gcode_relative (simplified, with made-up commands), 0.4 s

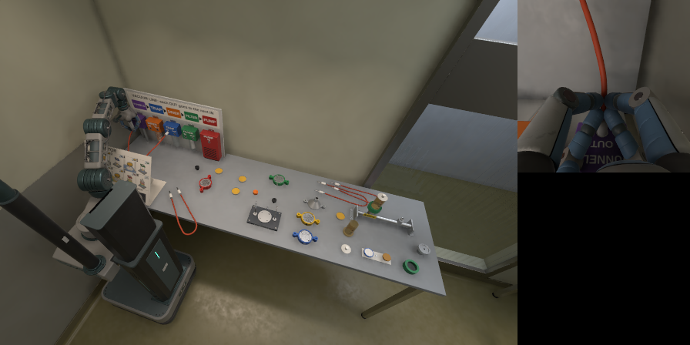R 296 -636 176, 0 -5 -100, 74 -67 4, 8, tips 0 -14 158, 14 0 157, 0 13 156, -13 0 155. Base. Camera -811 338 1183, 15 -65 -75, -96 -29 6

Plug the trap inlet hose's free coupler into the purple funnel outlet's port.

G91 G1 X-0.6 Y18.8 Z0.1 A0.0 B0.0 C0.0 S0.0
M100 (base) 0.1 0.0 -0.1
